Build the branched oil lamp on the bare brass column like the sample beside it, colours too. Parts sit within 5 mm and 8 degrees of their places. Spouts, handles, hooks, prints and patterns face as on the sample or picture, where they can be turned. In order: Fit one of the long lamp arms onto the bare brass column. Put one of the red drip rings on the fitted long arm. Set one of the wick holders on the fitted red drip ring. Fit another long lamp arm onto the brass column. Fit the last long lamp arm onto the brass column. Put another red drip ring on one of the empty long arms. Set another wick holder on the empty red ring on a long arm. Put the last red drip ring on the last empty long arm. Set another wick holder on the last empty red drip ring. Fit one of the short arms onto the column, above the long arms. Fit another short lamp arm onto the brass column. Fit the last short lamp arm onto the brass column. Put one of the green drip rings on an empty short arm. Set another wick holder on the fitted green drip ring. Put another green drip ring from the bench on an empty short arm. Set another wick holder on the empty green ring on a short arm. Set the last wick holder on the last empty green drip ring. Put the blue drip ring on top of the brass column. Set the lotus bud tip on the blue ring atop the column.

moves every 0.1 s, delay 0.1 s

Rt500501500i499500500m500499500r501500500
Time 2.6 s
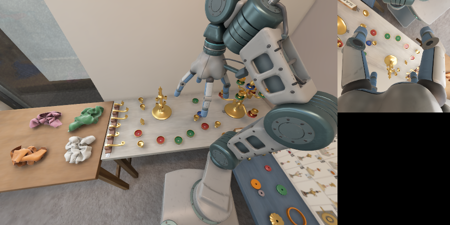C551 R535579334500600500400500507161t500407658i593500658m500593658r407500658e571552284 E504551

R500499500t500512500i488500500m500488500r512500500
hold
R500499500t500511499i489500499m500489499r511500499
R500499500t500511499i490500499m500490499r510500499
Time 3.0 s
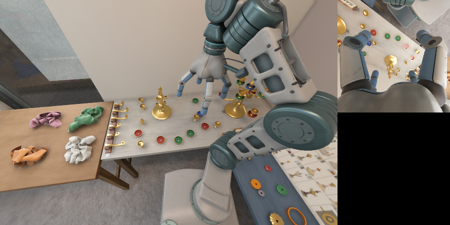C551 R535579334500600500400500507146t500418658i582500658m500582658r418500658e571552284 E504551

Rt500512500i489500500m500489500r511500500
Rt500512500i488500500m500488500r512500500
Rt500513500i488500500m500488500r512500500
Rt500512500i488500500m500488500r512500500
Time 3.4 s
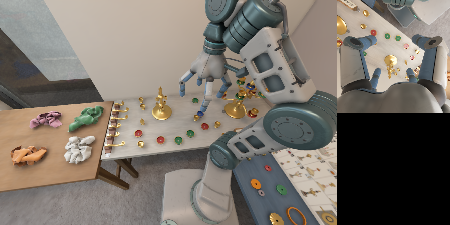C551 R535579334500600500400500507118t500433657i569500658m500569658r431500658e570551284 E504551

R500499500t500512500i488500500m500488500r512500500
R500494500t500512500i488500500m500488500r512500500e500494500
R500486500t500512500i488500500m500488500r512500500e500485500
R500479500t500512500i488500500m500488500r512500500e500479500
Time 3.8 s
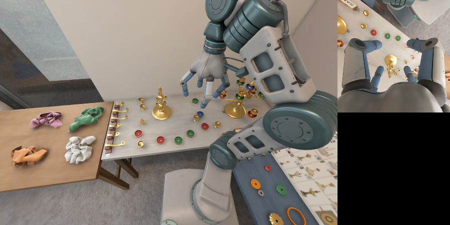C551 R535578334500600500400500507087t500449657i555500658m500555658r445500658e570552285 E504551

R500478500t500512500i488500500m500488500r512500500e500478500
R500481500t500512500i488500500m500488500r512500500e501480499
R500488500t500512500i487500500m500487500r513500500e501487499
Rt500505500i487500500m500487500r513500500
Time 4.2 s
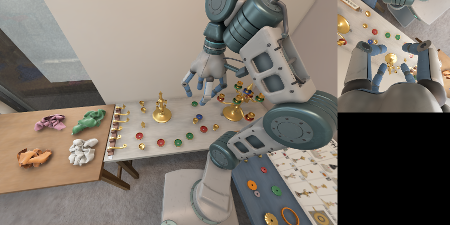C551 R535579334500600500400500507057t500465658i541500658m500541658r459500658e570552285 E504551

Rt500505500i494500500m500494500r506500500
R500500500i494500500m500494500r506500500
Rt500507498i491500497m500491497r509500497
Rt500501499i498500499m500498499r502500499
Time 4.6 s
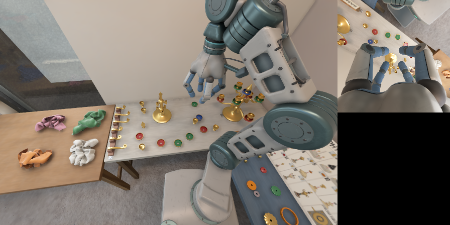C551 R535579334500600500400500507040t500471657i530500658m500530658r470500658e570551284 E504551

Rt500499500i500500501m500500501r500500501 B499500504
Ri502500501m500502501r498500501 B494500515
Rt500499501 B488500531
B483499546
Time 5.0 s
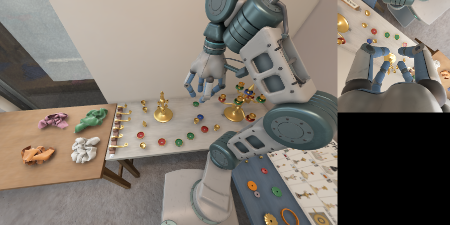C551 R535579334500600500400500507038t500472657i529500657m500529657r471500657e571552284 E504551

B479499557
R499500500 B476499564
B474498568
B474498569
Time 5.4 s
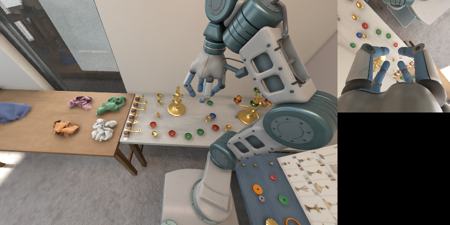C551 R535579334500600500400500507039t500471658i529500657m500529657r471500657e572551285 E504551

B475498563
B478499554
B483499544
B488499532
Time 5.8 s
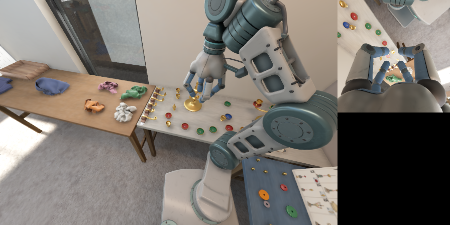C551 R534578334500600500400500507039t500471658i529500657m500529657r471500657e571551285 E504551

R501500501 B494500516
B501500508
R502500501 B508500516
R500501502 B515500535
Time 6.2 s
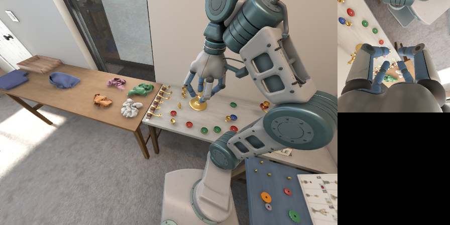C551 R535578334500600500400500507039t500471658i529500657m500529657r471500657e570552284 E504551

B521501552
B526501563
B528502567
B528502566
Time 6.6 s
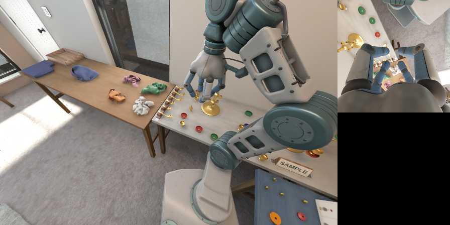C551 R535579334500600500400500507039t500471658i529500657m500529657r471500657e571551282 E504551

B526501561
B522501550
B517501539
B510500522
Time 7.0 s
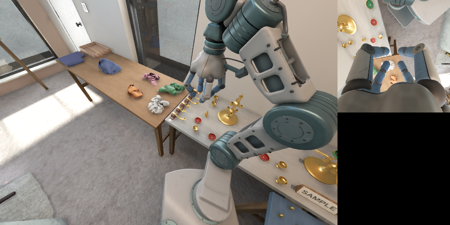C551 R535579334500600500400500507039t500471658i529500657m500529657r471500657e571551283 E504551

B506500503
B514500484
R501500500 B529499468
R502501505 B543498456
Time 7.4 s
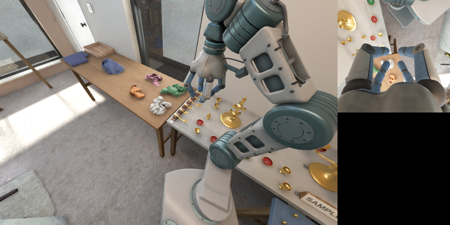C551 R535578335500600501400500507039t500471658i529500657m500529657r471500657e570551285 E504551

B551498451
B551498452
B545498456
B535499467
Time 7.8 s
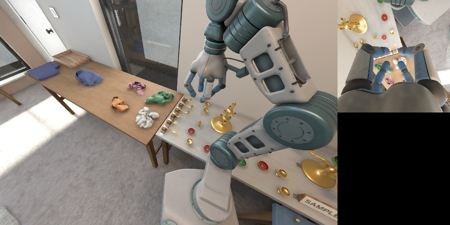C551 R535579334500600500400500507039t500471658i529500657m500529657r471500657e570551282 E504551

B520500483
R498500497
R498499496
hold
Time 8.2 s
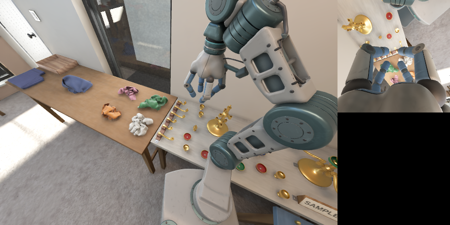C551 R535579334500600500400500507039t500471658i529500657m500529657r471500657e571551285 E504551

hold
hold
hold
hold
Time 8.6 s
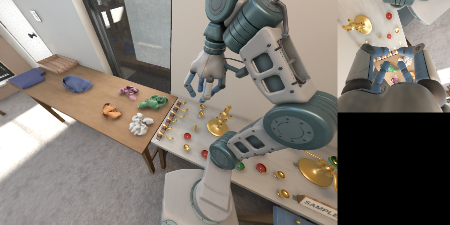C551 R535579334500600500400500507039t500471658i529500657m500529657r471500657e570551285 E504551

hold
E491500
E467500
E435500
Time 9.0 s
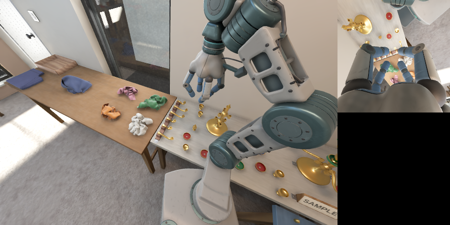C551 R533579335500600500400500505039t500471658i529500657m500529657r471500657e569551286 E502551

E405500
E391500
E395500
E420500
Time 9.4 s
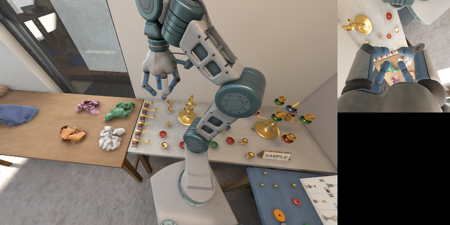C551 R490579338500600500406500466039t500471658i529500657m500529657r471500657e543551307 E480551

E453500
hold
hold
hold
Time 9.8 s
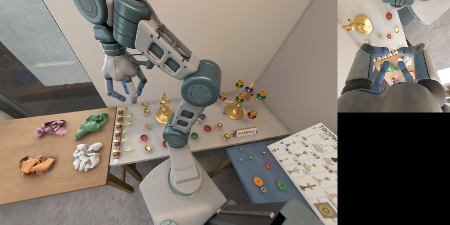C551 R467579333500600500415500447039t500471658i529500657m500529657r471500657e525551314 E467551

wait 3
R499501500
R494505501500503500500
R485514502500507500500
R473526502500513501500
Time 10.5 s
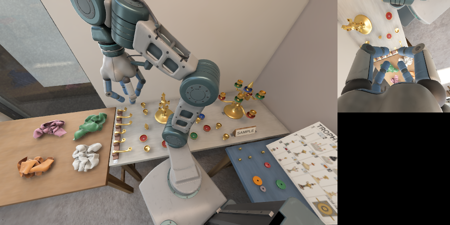C551 R465579333500600500415500448039t500471658i529500657m500529657r471500657e524551314 E467551

R463539502500518502500e488498505
R457552500500523502500e485498507
R456563497500527502500e482498506
R458571492500530503500e480499505
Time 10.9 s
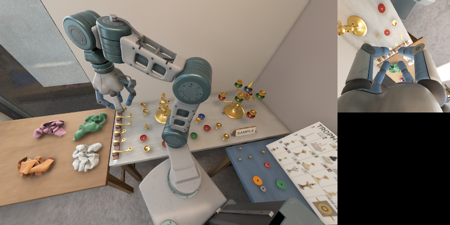C551 R451595334499600500404499471039t500471658i529500657m500529657r471500657e519551316 E467551

R464576487499532504500
R473577484498532504500
R483574482498531504500
R491567481497528503500
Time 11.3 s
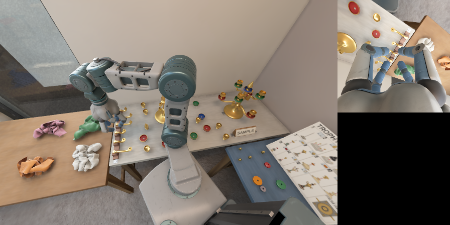C551 R436627329496600500401496516039t500471658i529500657m500529657r471500657e509550317 E467551

R499557483497525503500
R503545486497520503500
R505532489498515502500
R504519493499509501500
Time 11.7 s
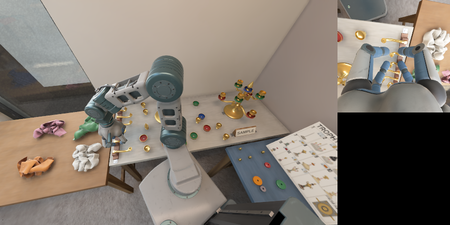C551 R434652322493600499414494551039t500471658i529500657m500529657r471500657e501551317 E467551

hold
hold
hold
R500500500
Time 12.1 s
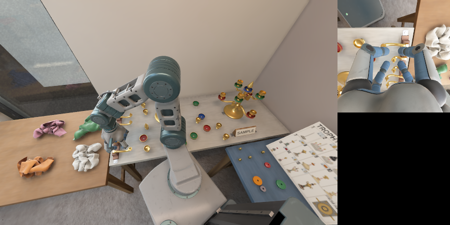C551 R435657321492600499418494558039t500471658i529500657m500529657r471500657e500551317 E467551

hold
hold
R500500500499501501500
hold
hold
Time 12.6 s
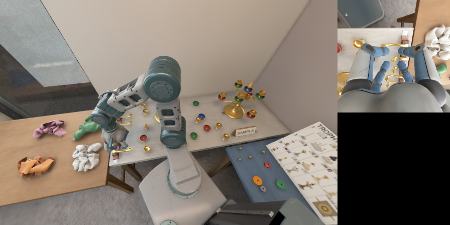C551 R435657320491600498419494558039t500471658i529500657m500529657r471500657e500551317 E467551

hold
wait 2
R500510500
R500522500
R499535501
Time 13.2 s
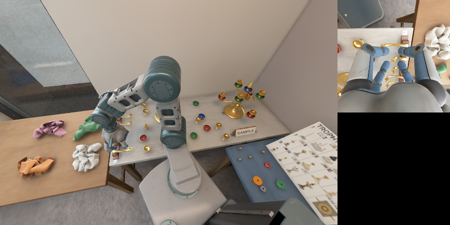C551 R434658320491600498419494558039t500471658i529500657m500529657r471500657e499551318 E467551

R498542501501499500500
R499545500
R500542500e469515504
R501531500e476513503
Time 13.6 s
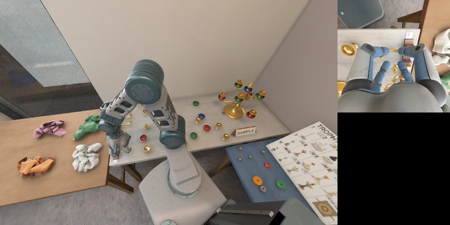C551 R434675321492600499418494557039t500471658i529500657m500529657r471500657e485554318 E467551

R501520500e483509501
R500510499
R500503500
hold
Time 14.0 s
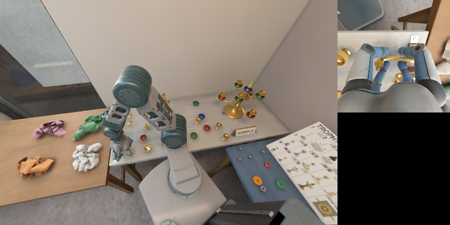C551 R434685321491600499418494557039t500471658i529500657m500529657r471500657e478558319 E467551

hold
hold
Rt500505500i495500500m500495500r505500500
hold
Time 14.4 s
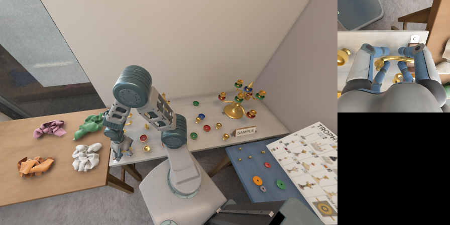C551 R434685321491600499418493557039t500471658i529500657m500529657r471500657e478558319 E467551

Rt500505500
Rt500505500i495500500m500495500r505500500
Rt500505500i495500500m500495500r505500500
Rt500505500i495500500m500495500r505500500
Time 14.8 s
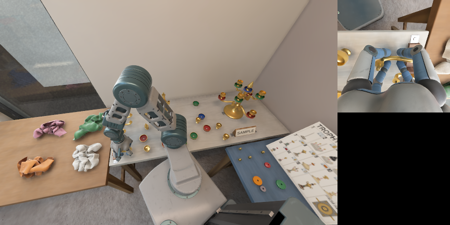C551 R434685321491600499418493557027t500478658i523500657m500523657r477500657e478558319 E467551

Rt500501500i495500500m500495500r502500500
Rt500503498i496500498m500496498r504500498
Rt500509495i489500494m500488494r512500494
Rt500514493i482500490m500481490r519500490
Rt500514493i480500489m500480489r521500489
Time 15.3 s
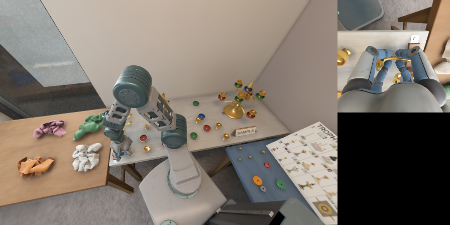C551 R434685321491600499418493557020t500481657i519500657m500520657r480500657e478558319 E467551

Ri481500490m500480489
hold
hold
R500492500
R500484500
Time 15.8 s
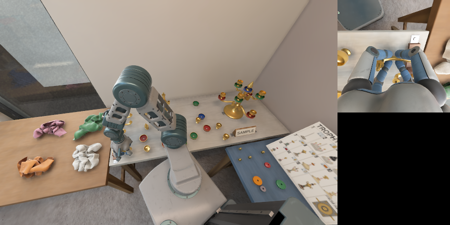C551 R434685321491600499418494557018t500482657i518500657m500519657r481500657e478558319 E467551

R501477500500502500500
R505472502500504500500
R519469507500510499500
R536470514500517498500e552490504
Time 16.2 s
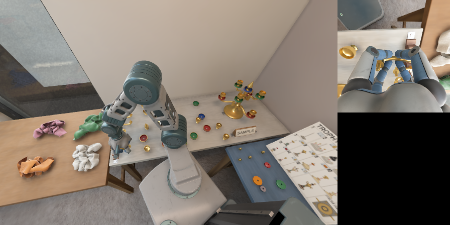C551 R436674321491600499421493561018t500482656i518500656m500519657r481500657e486555319 E467551

R550477521500524498500e559494506
R558484527499528498500e561497506
R558488533499531498500e557499503
R555488538499534498500e550499499
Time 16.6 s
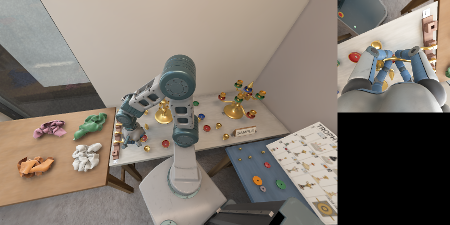C551 R457666331494600501448496585018t500482656i518500656m500519657r481500657e510551320 E467551

R552489542499535498500e541499497
R549489545499535498500e533499497
R548489547500534498500
R547489548500532499500
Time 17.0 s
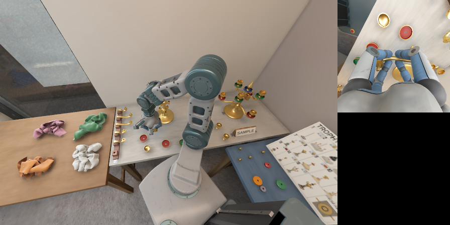C551 R480661349497600502497498600018t500482656i518500656m500519657r481500657e529551319 E467551

R545492548500529499500
R542497545500525499500
R532503535501518500500
R521507523501511500500
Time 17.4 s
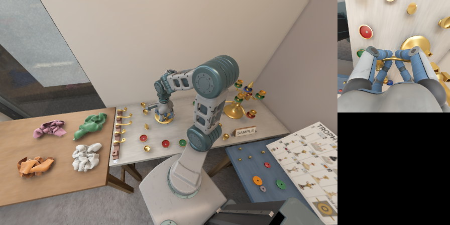C551 R499658368499600502537499593018t500482656i518500656m500519657r481500657e535551320 E467551

R511507512501506500500
R503505505
R500503501
R499501499501500499500
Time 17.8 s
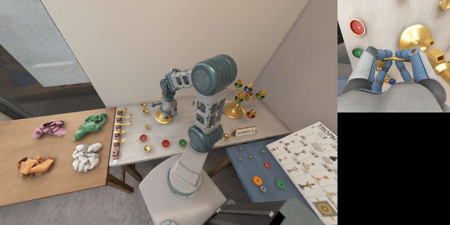C551 R503661373499600502544498590018t500482656i518500656m500519657r481500657e535552324 E467551

Rt500512495m499480489
R500499500500500500500
R500499500
hold
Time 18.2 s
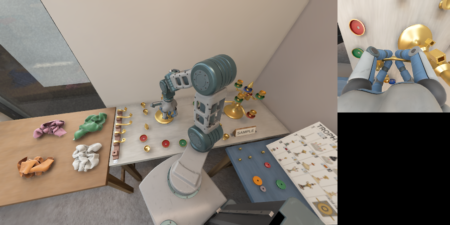C551 R503661373499600503544498590018t500482657i518500656m500519657r481500657e535552324 E467551

hold
hold
R500506500
R500511500500499500500
R501509500
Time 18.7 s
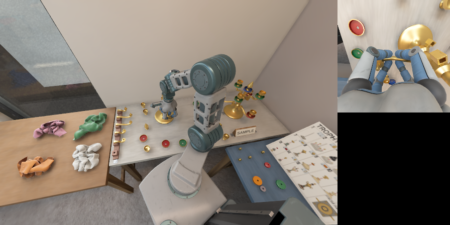C551 R503663373499600503544498590018t500482657i518500656m500519657r481500657e535552324 E467551

R502505501
R500503500
R498503500
R499504500
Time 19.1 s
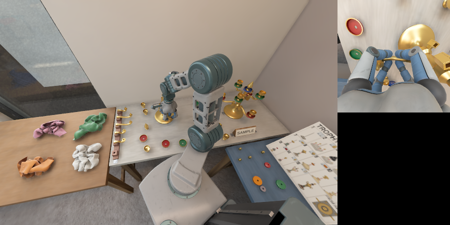C551 R503666373499600503544498590018t500482657i518500656m500519657r481500657e533552326 E467551

R501505501
R500506501501500500500
R499507500
R499507499502500501500
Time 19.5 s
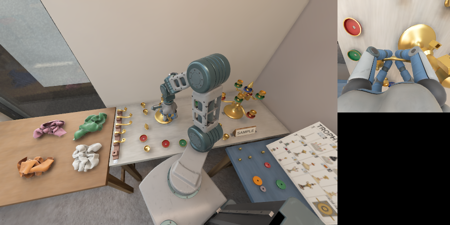C551 R503668373499600503544497590018t500482657i518500657m500518657r481500657e532553328 E467551

R500507499502500501500
R500504500
hold
hold
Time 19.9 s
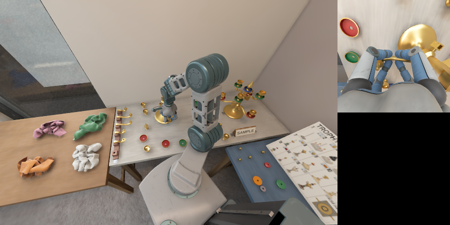C551 R503671373499600505544496590017t500482657i518500656m500518657r482500657e532553328 E467551

hold
Rt500509495i486500493m499485492r514500493
Rt500503499i495500498m500495498r505500498
Rt500499500i501500500m500501500r499500500
R500500500t500497500i503500500m500503500r497500500
Rt500495500i505500500m500505500r495500500
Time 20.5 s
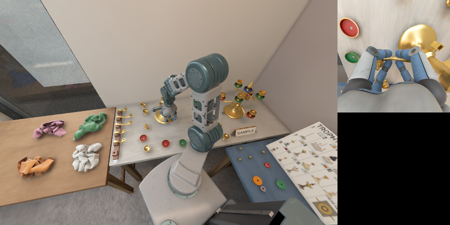C551 R503671373499600505544496590020t500481658i519500657m500520657r480500657e532553329 E467551

Rt500482500i518500500m500517500r483500500
Rt500475499i525500500m500527499r472500499
Rt500482500i519500500m500519500r481500500
Rm500509500r491500500
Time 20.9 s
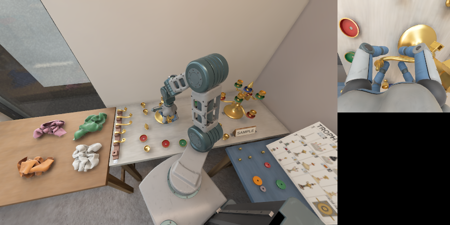C551 R503671373498600505544496590054t500463657i535500657m500536657r464500657e532553329 E467551

Ri503500500
R500498500
R500491500
R500481498
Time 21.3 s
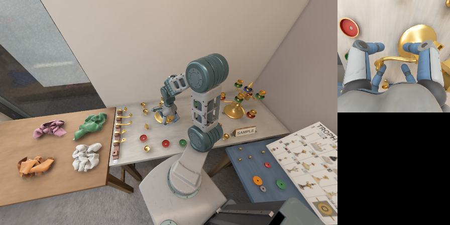C551 R503670373498600505544496590071t500455658i544500657m500545657r455500657e532553328 E467551

R499469492499500500500
R497462483
R495467464497499499500
R494478447496499499500
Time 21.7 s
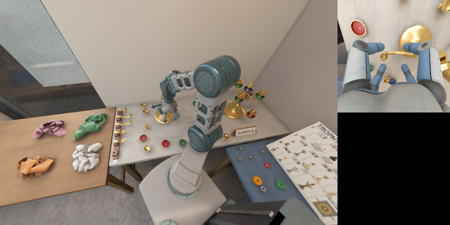C551 R503658370498600505544496590071t500455658i544500657m500545657r455500657e538551319 E467551

R493493438497499499500e528500476
R493507438497499499500e524500487
R496526449e504500498
R496540464e485501506
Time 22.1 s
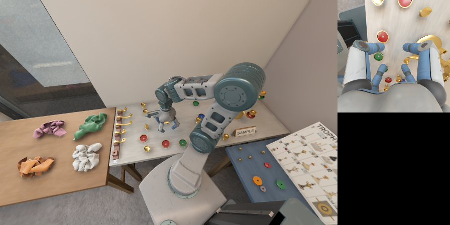C551 R499654346499600502542499591071t500455658i544500657m500545657r455500657e548551309 E467551

R498541478e476503508
R499533491499499500500e478505508
R500521498e485505505
R500510499
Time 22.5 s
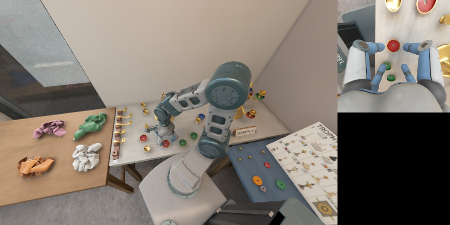C551 R499670336501600500542499591071t500455658i544500657m500545657r455500657e541551311 E467551

hold
R500501500
hold
hold
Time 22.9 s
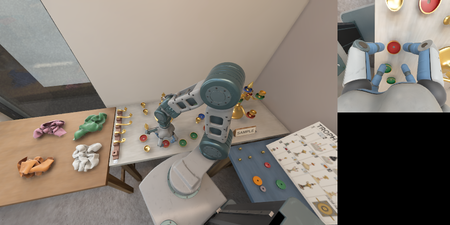C551 R498672336500600500541500591071t500455658i544500657m500545657r455500657e539552312 E467551

hold
R501510500
R501521500e485508506
R500531500e477513510
R500536500
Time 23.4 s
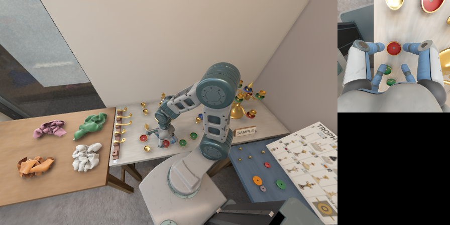C551 R499677335500600500541500591071t500455658i544500657m500545657r455500657e536554313 E467551

R500531500
R500520500
R500509499
R500503500
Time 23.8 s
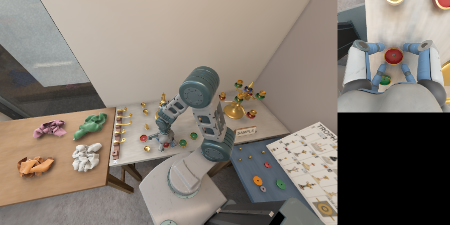C551 R499689335500600500541500591071t500455658i544500657m500545657r455500657e526559319 E467551

hold
hold
hold
Rt500505500i495500500m500495500r505500500
hold
